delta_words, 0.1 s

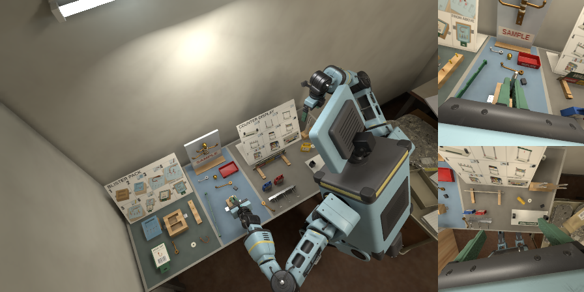R 372 963 832, 0 100 0, 72 0 69, 110. L -55 1264 502, -41 49 77, 89 1 46, 7. Base. Camera 1394, -9 82 56, 99 11 0

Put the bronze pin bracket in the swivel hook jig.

R right 0 L down 4 tipaway 0 close 7 B500500500
